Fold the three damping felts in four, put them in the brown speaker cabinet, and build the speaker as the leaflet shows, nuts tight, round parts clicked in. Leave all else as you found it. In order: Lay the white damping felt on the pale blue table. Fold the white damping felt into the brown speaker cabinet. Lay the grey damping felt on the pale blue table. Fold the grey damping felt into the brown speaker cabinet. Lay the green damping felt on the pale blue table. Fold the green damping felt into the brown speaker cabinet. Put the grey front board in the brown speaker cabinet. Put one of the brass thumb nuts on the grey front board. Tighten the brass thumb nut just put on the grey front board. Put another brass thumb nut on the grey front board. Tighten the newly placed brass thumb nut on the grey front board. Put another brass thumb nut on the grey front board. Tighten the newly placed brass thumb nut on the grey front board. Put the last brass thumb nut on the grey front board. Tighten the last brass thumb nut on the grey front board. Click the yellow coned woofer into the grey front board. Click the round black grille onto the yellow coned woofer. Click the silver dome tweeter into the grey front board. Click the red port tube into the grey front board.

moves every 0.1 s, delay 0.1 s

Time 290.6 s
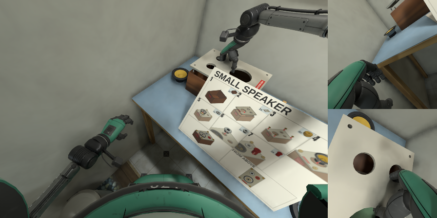C557 R580598374531589465470544585028t516523623i523569623m507564623r490543555l478542550e598527292 L460636312514591538467541415046t515483624i521423625m504423625r487423621l473421609e408587198 E500550

hold
hold
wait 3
R499500498
R499501498
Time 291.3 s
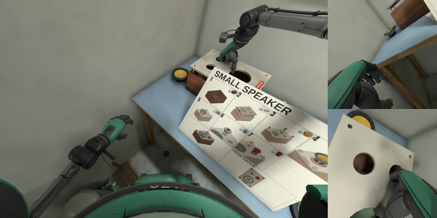C557 R580598374531589465470544585028t516523623i523569623m507564623r490543555l478542550e597528293 L460637312514591538467541415046t515483624i521423625m504423625r487423621l473421609e408587198 E500550

R499502498
R498502499
R498502499500499501500
R498503499
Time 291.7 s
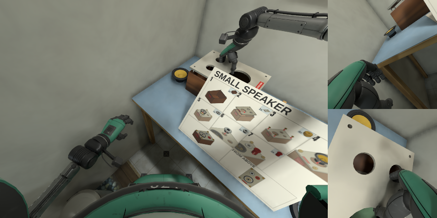C557 R580600374531589465470544585028t516523623i523569623m507564623r490543555l478542550e597528293 L460637312514591538467541415046t515483624i521423625m504423625r487423621l473421609e408587198 E500550

R499503498500500500500
R499503498
R499502498
R499502499
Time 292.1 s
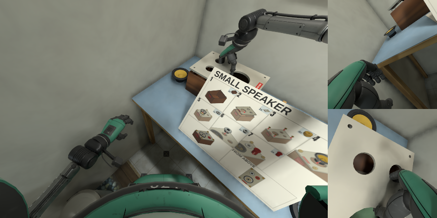C557 R580601374530589465470543585028t516523623i523569623m507564623r490543555l478542550e598529293 L460637312514591538467541415046t515483624i521423625m504423625r487423621l473421609e408587198 E500550

R498502499
R498503499
R499503499
R499502499
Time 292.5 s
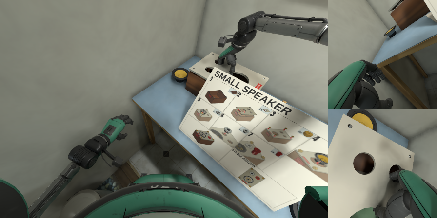C557 R580603374530589465470544585028t516523623i523568623m507564623r490543555l478542550e597530293 L460637312514591538467541415046t515483624i521423625m504423625r487423621l473421609e408587198 E500550

R499502498
R499502498
R499503498
R499502499
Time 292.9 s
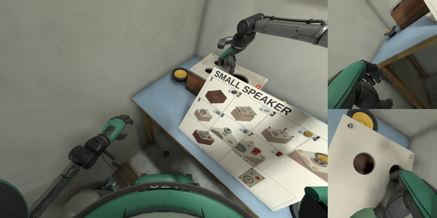C557 R580604374530589465470543585028t516523623i523568623m507564623r490543555l478542550e597530293 L460637312514591538467541415046t515483624i521423625m504423625r487423621l473421609e408587198 E500550

R499502499
R498502499
R498503499
hold
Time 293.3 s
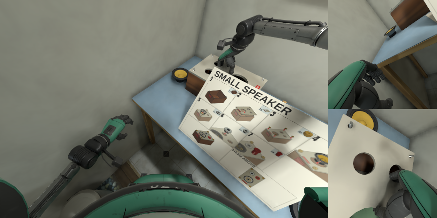C557 R580605374530589465470544585028t516523623i523568623m507564623r490543555l478542550e597531293 L460637312514591538467541415046t515483624i521423625m504423625r487423621l473421609e408587198 E500550

hold
R499499498
hold
hold
R499499499
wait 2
R499500499t501524492i500491498m499497499
Rt501500500i500499500m500499500
Rt500499500i500501500m500501500
R499500498t500499500i500502500m500502500
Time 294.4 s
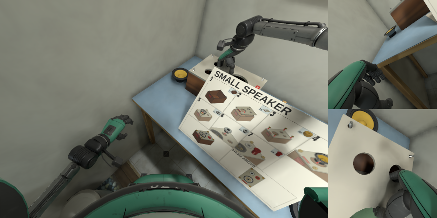C557 R580605374530589465470543585032t516520623i523569623m508564623r490543555l478542550e597531293 L460636312514591538467541415046t515483624i521423625m504423625r487423621l473421609e408587198 E500550

Rt500500499i500502500m500503500
Rt500499499i500502500m500503500
Rt500492500i501510501m499512501r500498504l500499503
Rt499486501i501519502m499521502
Rt500484502i501525501m499528501r500498509l501498506
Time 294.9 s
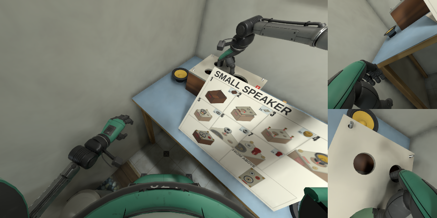C557 R580605374530589465470544585037t516519623i523573623m508568623r490543555l478542551e597531293 L460637312514591538467541415046t515483624i521423625m504423625r487423621l473421609e408587198 E500550

Rt500484501i500519501m498524500r500499508l500499503
Rt500485500i500515499m499517500r499500508
Rt500487499i500507499m499515500r499501507l500500502
Rm499511499r499502506
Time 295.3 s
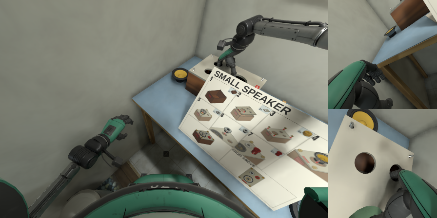C557 R580605374530589466470543585091t515496624i524603625m507600625r490539564l478540556e598531293 L460636312514591538467541415046t515483624i521423625m504423625r487423621l473421609e408587199 E500550

Rm498508499r499503506 L499501500
Rm498504499l500500502
Rm498502500
Ri500498501m498500500r500502503
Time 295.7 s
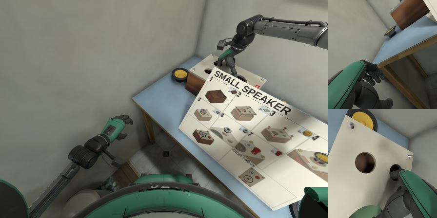C557 R580604375531589466470543585096t515489623i524608624m507611625r490539569l478540558e598531293 L460636313514591538467541415046t515483624i521423625m504423625r487423621l473421609e408587199 E500550

R499504499m498499500l501499501
Ri500497501m498498500r500502502
R499504499m498497500r500502501
hold
R498503499m498498499r500502500
Rm499499500r500502500
Rm499499500r500502499
Rr499502499
hold
R498503498r499501500
Ri501500500
R498502498
Rm500501500r500499500
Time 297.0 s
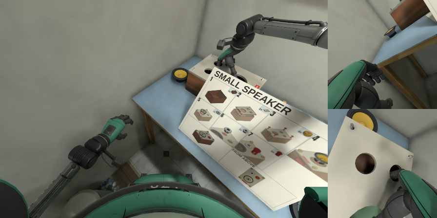C557 R580604374530589466470543585096t515488623i524605624m506605625r490542566l479539560e598531293 L460636312514591538467541415046t515483624i521423625m504423625r487423621l473421609e408587198 E500550

R497502498i500501499
hold
Ri500501500
hold
Ri500499501
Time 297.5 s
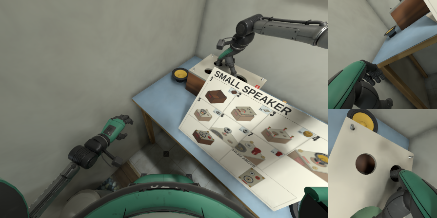C557 R579604374530589466470543585096t515488623i524606624m506606625r490541566l479539560e597531293 L460636312514591538467541415046t515483624i521423625m504423625r487423621l473421609e408587198 E500550

Ri499498501
R498501498i499497501m501500500
hold
hold
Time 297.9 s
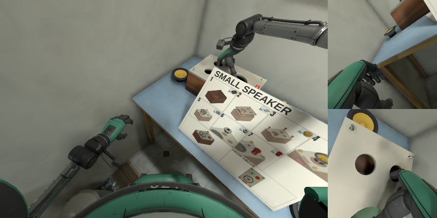C557 R579604374530589466470543585096t515488623i523606624m506606625r490540566l479539560e597531293 L460636312514591538467541415046t515483624i521423625m504423625r487423621l473421609e408587198 E500550

hold
R498500498
R498498499
R496494499i501501500
R495491500
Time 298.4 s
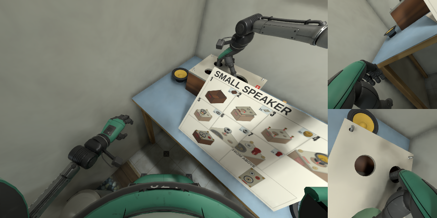C557 R579604374530589465470544585096t515488623i523603625m507606625r490540566l479539560e597531293 L460636312514591538467541415046t515483624i521423625m504423625r487423621l473421609e408587198 E500550

R495489500
R495489501
R496489501
R496489501
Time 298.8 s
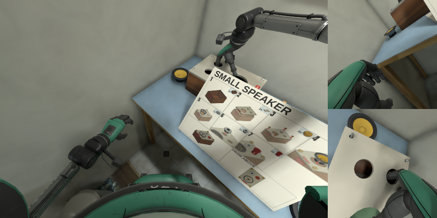C557 R577599375530589465470544585096t515488623i524605625m507606625r490541566l479539560e597529293 L460636312514591538467541415046t515483624i521423625m504423625r487423621l473421609e408587198 E500550

R496489501
R496489502
R497488502
R498488501
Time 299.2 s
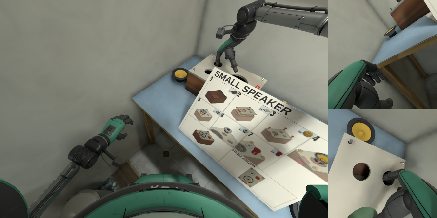C557 R576595376530589465470544585096t515488623i524605625m507606625r490541566l479539560e596528294 L460636312514591538467541415046t515483624i521423625m504423625r487423621l473421609e408587198 E500550

R498488500
R498489499
R499489499
R499489499
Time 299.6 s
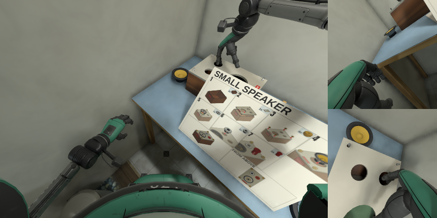C557 R576590376530589465470544585096t515488623i524605625m507606625r490541566l479539560e595526294 L460636312514591538467541415046t515483624i521423625m504423625r487423621l473421609e408587198 E500550

R499488499
R499489499
R499492499
R499495499
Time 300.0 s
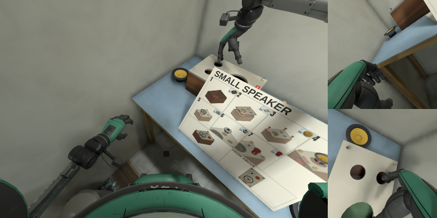C557 R576585376530589465470544585096t515488623i524605625m507606625r490541566l479539560e595524294 L460636312514591538467541415046t515483624i521423625m504423625r487423621l473421609e408587198 E500550

hold
hold
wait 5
Ri499501500m499499500
Ri497501500m499485500
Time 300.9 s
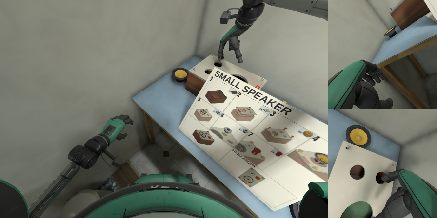C557 R576584376530589465470544585096t515488623i524605625m507606625r490541566l479539560e595524294 L460636312514591538467541415046t515483624i521423625m504423625r487423621l473421609e408587198 E500550

Ri494501500m498453485
Rt500499500i493501499m499446465
Rm501460454
Rm501484466
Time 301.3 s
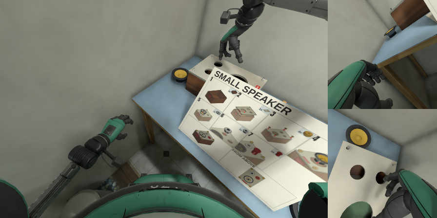C557 R576584376530589465470544585076t515488623i517605624m505552600r490541566l479539560e595524294 L460636312514591538467541415046t515483624i521423625m504423625r487423621l473421609e408587198 E500550

hold
Ri499502499m500499495
hold
hold
R503500494501500501500t500509502i500497501e510497493
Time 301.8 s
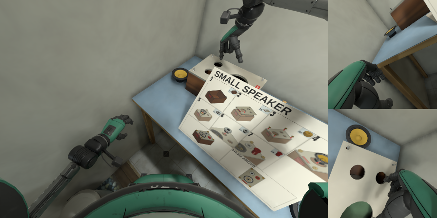C557 R576584376530589465470544585071t515488623i515603625m506544575r490541566l479539560e595524294 L460636312514591538467541415046t515483624i521423625m504423625r487423621l473421609e408587198 E500550

R508499487503500502500t500514502i500491501
R517497478506500505500t500515501i500488501
R523497470507499507500t500511500
R527496464508499508500t500509499i500496498
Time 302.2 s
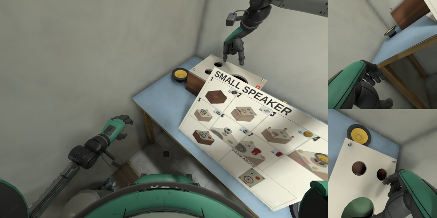C557 R579584372527591469468539586053t516501625i515593627m506544575r490541566l479539560e603523288 L460637312515591538467541415046t515483624i521423625m504423625r487423621l473421609e408587198 E500550

R528496462508499508500t500511500i500494499
R529496462509500508500t500505500i500491500
R528496462509500508500t500504500i500489500
R528497462508499508500t500503500i500496500
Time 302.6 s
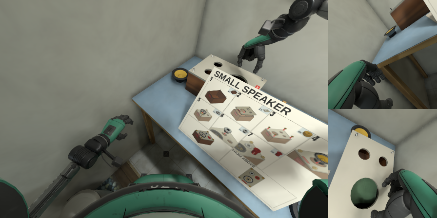C557 R591583358517597481464524590037t515512625i515584626m506544575r490541566l479539560e621526267 L460637312514591538467541415046t515483624i521423625m504423625r487423621l473421609e408587198 E500550

R529497462508499508500i500497500
R529497462508499508500t500503500i500498500
R528498462508499507500i500495500m500500499r500500499l500500499
R527501462506499506500i500499500r500499500
